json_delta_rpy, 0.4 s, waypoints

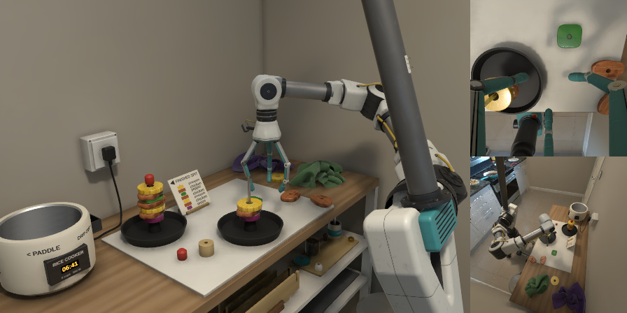R 582 -193 933, 0 1 -100, -52 -85 -1, 83, tips 0 -48 199, 41 24 199, -41 24 199. Base. Camera -104 776 1411, 61 -73 -31, -77 -63 -4

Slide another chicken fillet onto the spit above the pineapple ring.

{"arm": {"position": {"x": 13.1, "y": -106.4, "z": -38.6}, "rotation": {"roll": -0.4, "pitch": -0.2, "yaw": 1.1}, "grip": 0.48, "thumb": {"thumb_x": 0.0, "thumb_y": 0.6, "thumb_z": 0.0}, "index": {"index_x": -0.4, "index_y": 0.4, "index_z": 0.0}, "middle": {"middle_x": 0.4, "middle_y": -0.5, "middle_z": 0.0}}, "base": {"forward": 0.0, "left": 0.1, "turn_left": 0.0}}
